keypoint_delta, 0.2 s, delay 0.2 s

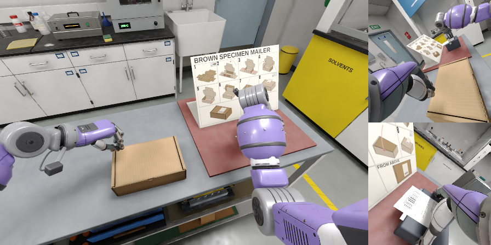R 297 485 429, 0 100 0, 95 -1 30, 96, tips 15 -19 119, 21 114 119, 4 113 122, -13 113 118. L -209 427 307, 19 97 18, -68 26 -68, 0, tips 15 -41 124, 22 -51 126, 4 -50 125, -12 -51 122. Base. Head -17 46. Camera 561, 0 72 70, 100 0 0

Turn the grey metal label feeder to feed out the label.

R496503499517498461480501532t495513503i500481507m501491502r500497501 L500500500t501496499i500503499m500501499r500499500 B500500500 E500500
